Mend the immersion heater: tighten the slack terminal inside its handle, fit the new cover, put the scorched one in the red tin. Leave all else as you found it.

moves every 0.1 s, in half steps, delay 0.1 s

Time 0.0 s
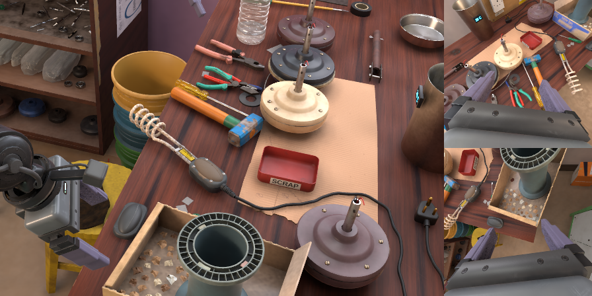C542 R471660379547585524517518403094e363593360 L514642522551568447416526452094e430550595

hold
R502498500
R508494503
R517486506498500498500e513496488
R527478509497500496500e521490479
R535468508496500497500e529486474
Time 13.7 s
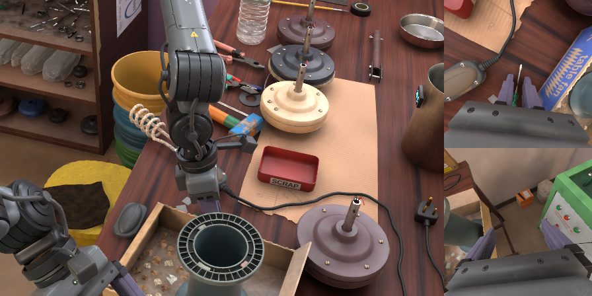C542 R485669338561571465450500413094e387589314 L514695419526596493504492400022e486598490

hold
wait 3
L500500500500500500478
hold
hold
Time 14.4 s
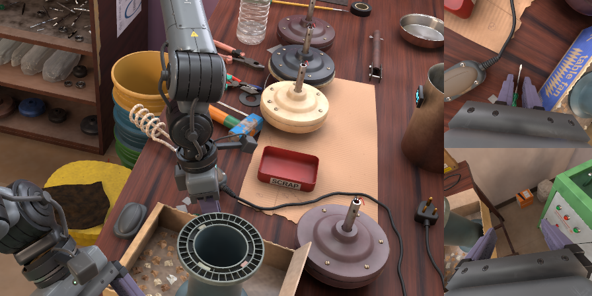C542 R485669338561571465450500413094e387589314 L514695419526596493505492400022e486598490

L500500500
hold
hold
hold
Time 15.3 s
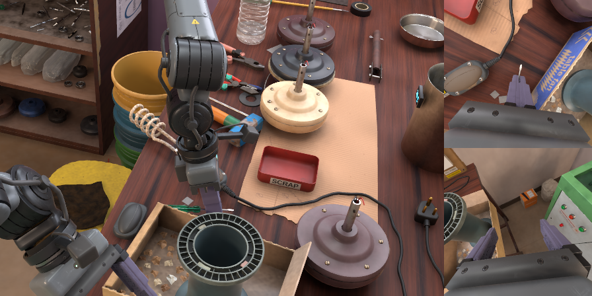C542 R486665345564570470452506412083e387588314 L514688419526596492505490401002e487595492

R518446594520490485460 L521442550472476504500
R518456605522488485469 L527450571463468507500
R519470613524488485500 L531454583457464512500
R519484613524488485500e536518509 L531456581455464514500
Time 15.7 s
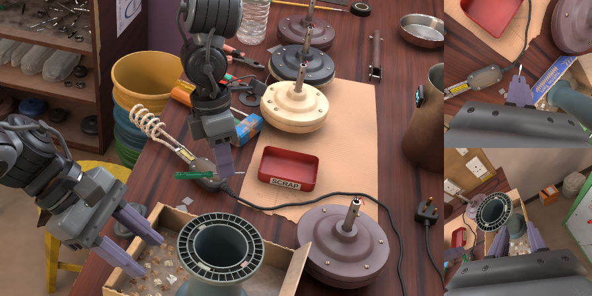C542 R491653370575565489463528411031e392590315 L520674434525593472529466411002e492592524

R519494613526486484500 L528458577458468516500
R518500611526486484500 L527460571462472517500
R518506611526486486500 L521470554470478514500
R519506613526486486500 L513480535479486511500
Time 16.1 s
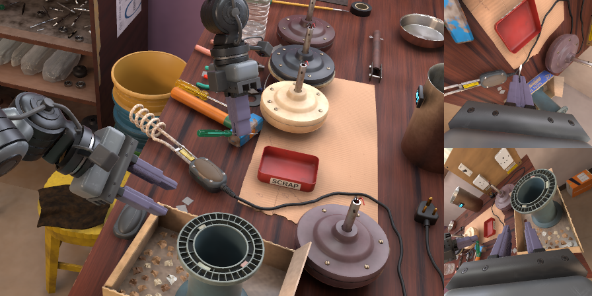C542 R496653395582557509476549416031e400598318 L526666449523585452551448432002e485594551

R516504611526486486500e548552530 L506490515491494505500
R516504611527484488500 Le499494506
R518504611527484488500
R516506611525486489500
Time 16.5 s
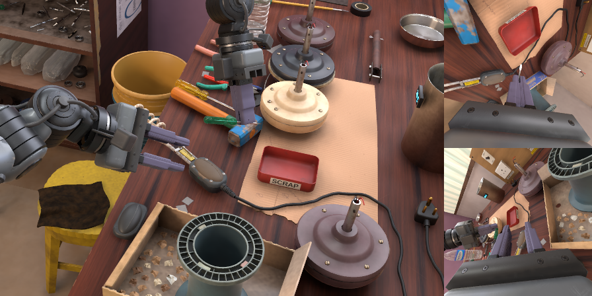C542 R500654420585545529490566426031e412609326 L527664451522583449555446436002e484594554

R519508602523486491500
R525508585519488493500
R534512562511492494500e540526541
R540516543506496497500e539516537
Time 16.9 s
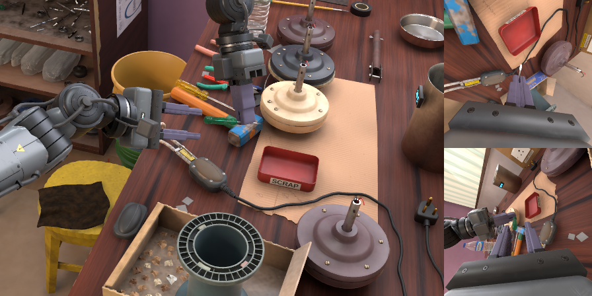C542 R506656439584535542500576435031e421619337 L527665451522583449554446436002e484594554

R547518532e535512534
R548520526e533510534
R541516521
R532512516
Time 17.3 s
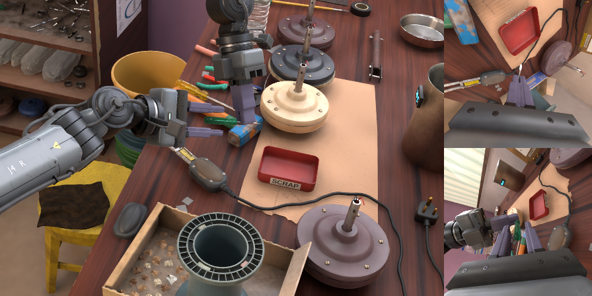C542 R516660446584534543501577436031e429622344 L527665451522583449554446436002e484594554

R517508508
hold
hold
hold
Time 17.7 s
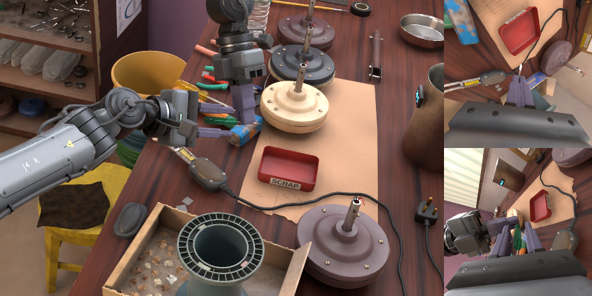C542 R518661447584534543501577436031e430622346 L527665451522583449554446436002e484594554

hold
R509502505
R515506508
R515504508
R511504507
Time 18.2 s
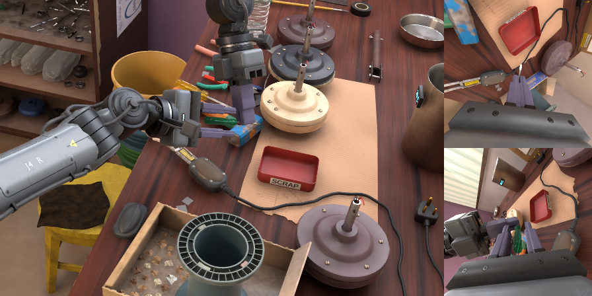C542 R520662448584534543501577436031e431623348 L527665451522583449554446436002e484594554

hold
R502502500
R500500500500500500470
R500500500
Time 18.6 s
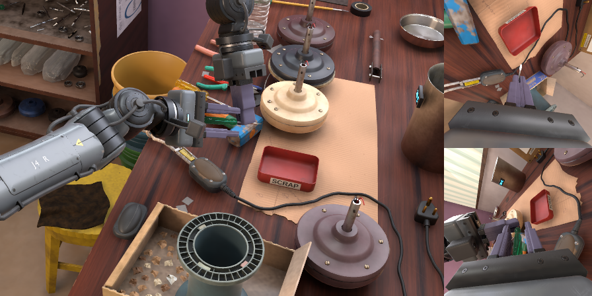C542 R521662448584534543501577436031e432623348 L527665451522583449554446436002e484594554

hold
hold
hold
hold
hold
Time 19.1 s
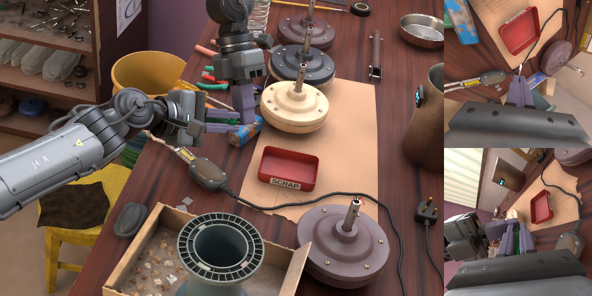C542 R521662448584534543501577436013e432623349 L527665451522583449554446436002e484594554

hold
L500500500500500500528
hold
hold
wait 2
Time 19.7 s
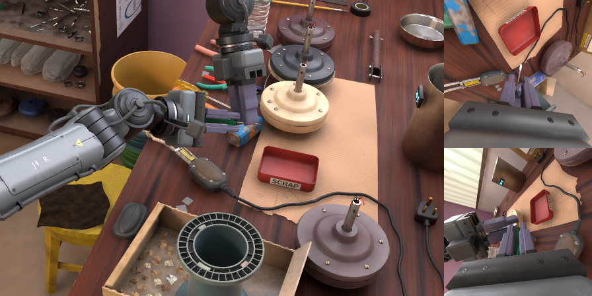C542 R521662448584534543501577436013e432623348 L527665451522583449554446436030e484594554

hold
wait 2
L497490506
L492470517
L488452530
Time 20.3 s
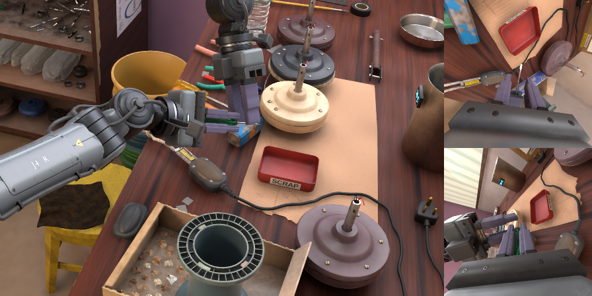C542 R521662448584534543501577436013e432623348 L527664451522583449554446436030e484594555

L485440536
R500500500505504505500 L476448535501506494520
R499500496512508517500 L469472528506520483500
R495502495520514530500 L462504519513534472500
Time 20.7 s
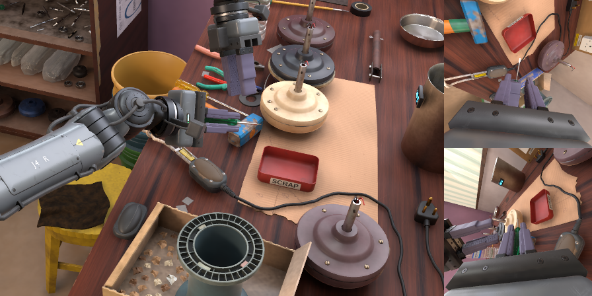C542 R521662448583536542497579438013e432623348 L522652460524583449550445433030e479588565

R495502493528522543500 L460530505515546464500
R495502491533528552500 L458544499519552459500
R495502491536536558500 L456550500521552457500e491510509
R492502489536544562500e517518536 L456548500523552457500e491512507
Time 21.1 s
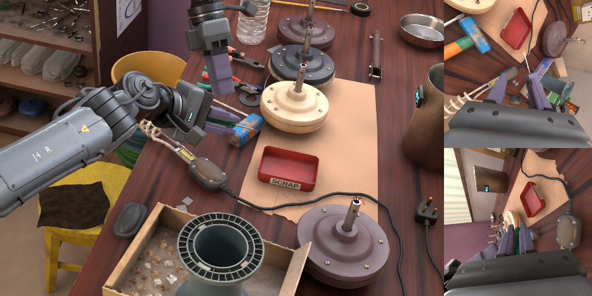C542 R520662446575554538460583462013e431625350 L513658461530582450506447416050e476590568

R492502487536548562500e525518551 L458548501525550456500e491520505
R492500487532552560500e533518566 L456548500525550456500
R490502487528558559500e544510577 L456548500525552458500
R489500489523560555500e551494578 L460544501525548460500
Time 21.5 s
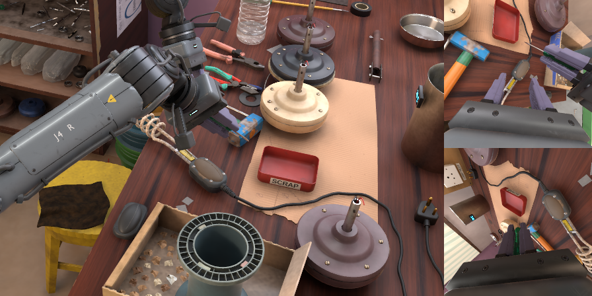C542 R519662444561573531423564500013e436628359 L504668461537580452463465414050e475593569

R491498491519558550500e562460556 L466538500522540467500
R491498491514560549500e577402520 L472530500519532473500
R491498489510564547500e581362502 L480522499514522480500
R492498485506566546500e570356511 L490514499508514487500
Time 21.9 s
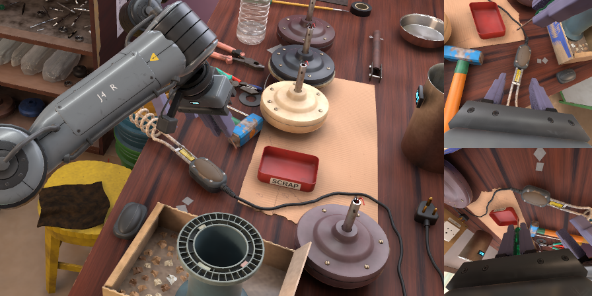C542 R516662442541589521416528546013e449619370 L496677462542577453432493427050e474598569

R490498483504570546500e554372527 L494508501
R488494485499572542500e542386543 L498502502502502500500
R490494487495568537500e531408554
R492498489494560529500e521432552
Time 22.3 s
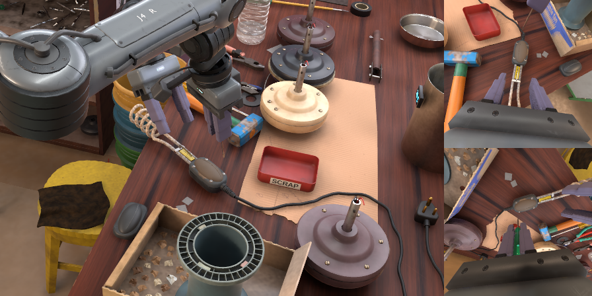C542 R514661438513599506452501588013e463586378 L495679461544577453427500431050e473599569

R493512493495544521500e511462541
R493524495496528513500e508486531
R496532499e504494518
R500532500498502500500e501496510
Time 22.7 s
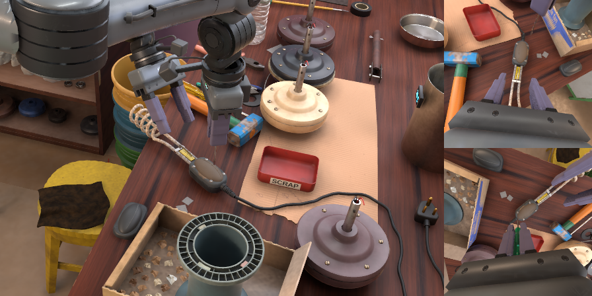C542 R513665436500600500480500598013e465580385 L495678462544577454427500431050e473599568

R500520500500500500500
hold
hold
hold
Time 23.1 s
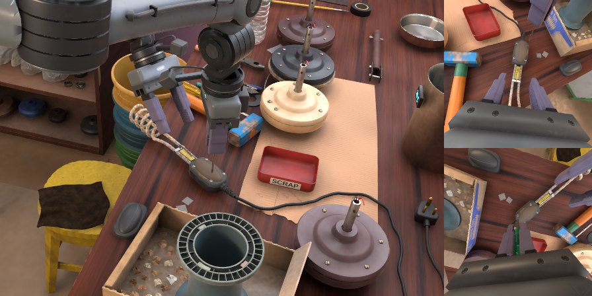C542 R513668437500600500480500598013e465580385 L495678461544577453427500431050e473599569

hold
L503522496
L509544491500502498500
L511550489
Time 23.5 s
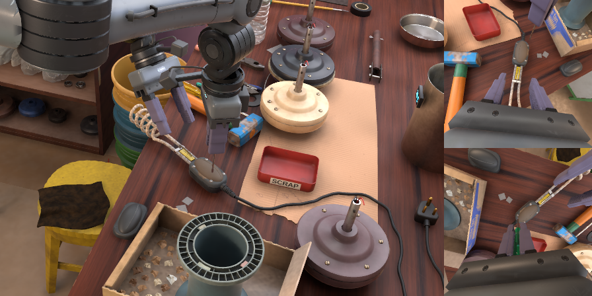C542 R513668437500600500480500598013e465581385 L495680461544577454427500431050e473600568

L509550491
L505544495
L500534498
L500518500
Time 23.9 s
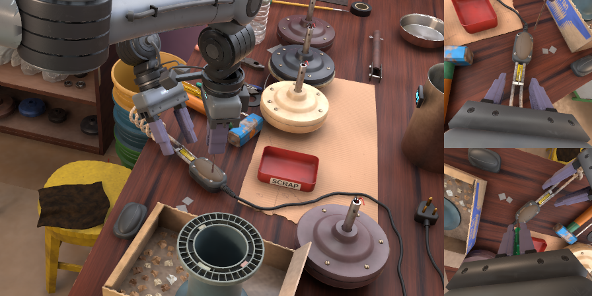C542 R513668437500600500480500598013e465581385 L497692459544577453427501432050e473607564

L500506500
hold
hold
L500498500500500500460
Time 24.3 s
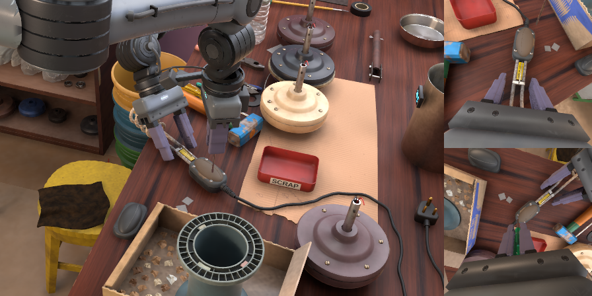C542 R513668437500600500480500598013e465581385 L497694459544577453427501432050e473607564

L500498500500500500460
L500500500500500500460
hold
L500500500500500500463
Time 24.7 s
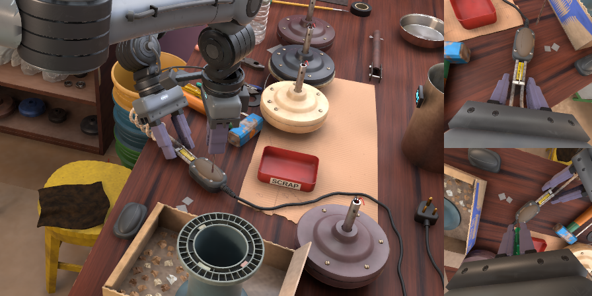C542 R513668437500600500480500598013e465581385 L497694459544577453427501432030e473607564

hold
hold
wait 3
R500510500
R498518500e503500504
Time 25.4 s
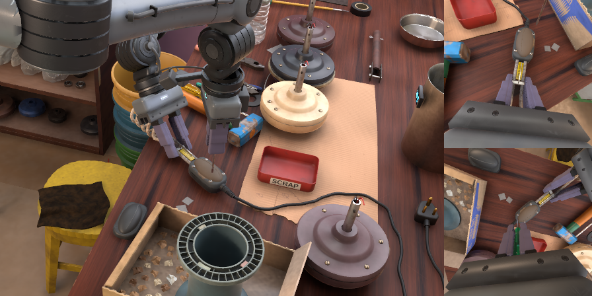C542 R513669437500600500480500598013e465581385 L497694459544577453427500432025e473607564

R498520500e501492504
R500514500e500498502
R500508500e500502500
Re500500500
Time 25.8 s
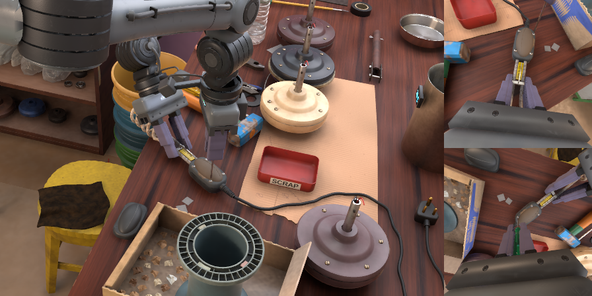C542 R512673437500600500480500598013e465581386 L497694459544577453427500432025e473608564

hold
hold
hold
R502506500
R502512500500492500500e503492508
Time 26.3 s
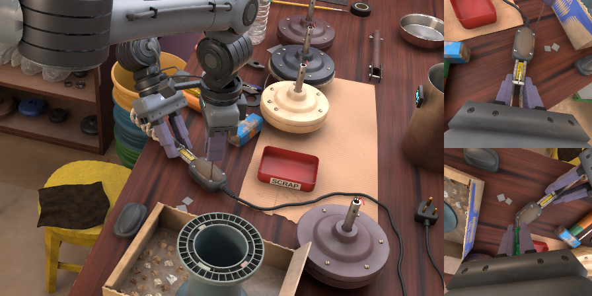C542 R512673437500600500480500598013e465580386 L497694459544577453427500432025e473608564

R500510500500456500500e503474510
R500508500500414500500e502470512
R498506500500396500500e501480508
R496506501500394500500 Le506494497
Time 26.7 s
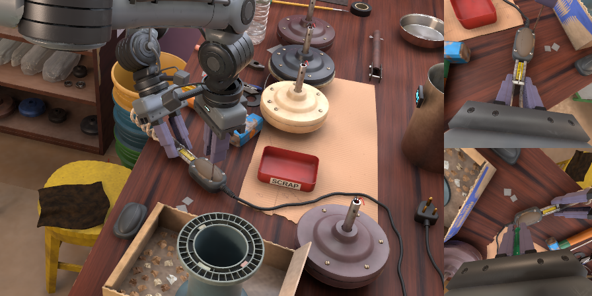C542 R513673437500600501433500574013e465575388 L497694459544577453427501432025e473608564

R496506501500392500500
R498506498498392500500
R498506498498392500500
R498506498500392498500
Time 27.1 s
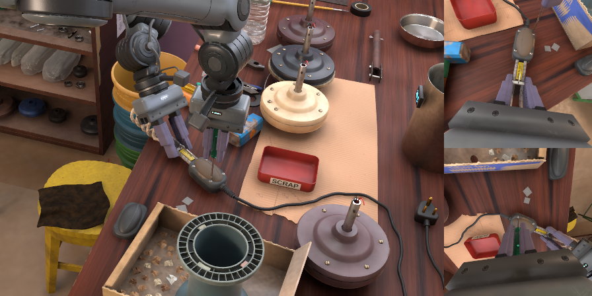C542 R512673437500600500400500502013e465569390 L497694459544577453427501432025e474607564

R498506498500392498500e498472518
R500506498498392500500e498478518
R500506498498392498500e501498506
R500506498500392498500e500502498
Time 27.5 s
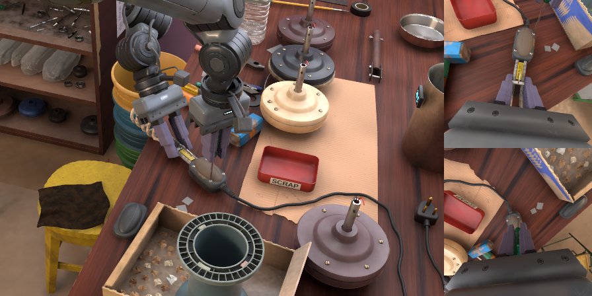C542 R512673437500600500430500428013e465565393 L497694459544577453427501432025e474607563

R500506498500392498500e500502500
R500506498500392498500e500502500
R500506498500392498500e500500502
R500506498500392500500e500500500
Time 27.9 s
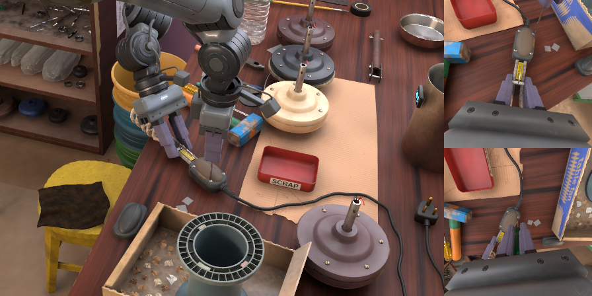C542 R512673437499600500504500400013e465564393 L497694459544577453427501432025e474607564

R500506498500392498500e502508500
R500506498500392498500e502508500
R502506500500392500500e500504502
R502506500500392500500e500506502
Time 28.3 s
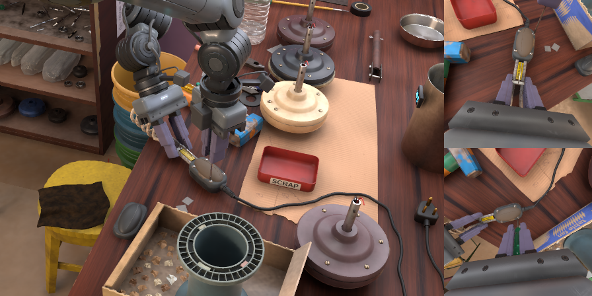C542 R512673436499600500576501435013e465565393 L497694459544577453427501432025e474607563

R500506500500392498500e500502500
R500506500502392498500e500500498
R500506500500390500500e500502500
R500506500500398500500
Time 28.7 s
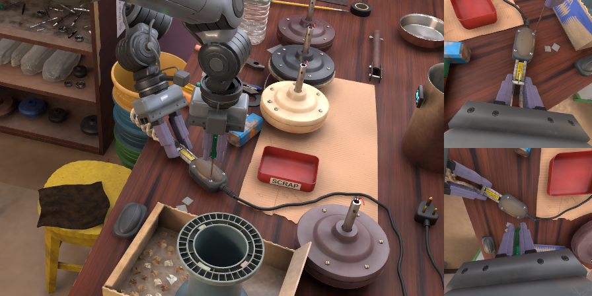C542 R512673436500600500599500511013e465565393 L497694459544577453427501432025e474607564

R500506500500438500500e500498502
R500506500500478500500
hold
hold
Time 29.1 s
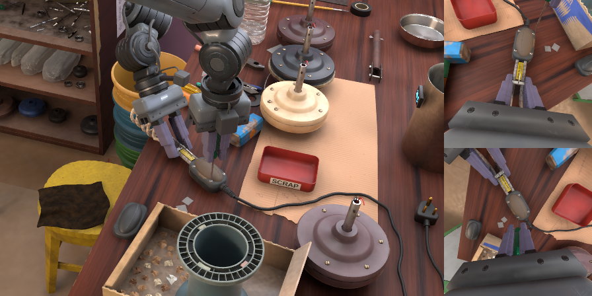C542 R512673436499600500593501538013e465564394 L497694459544577453427501432025e474607563

R498500500
R498494500500506498500
R500494502500544500500
R502496500500586500500
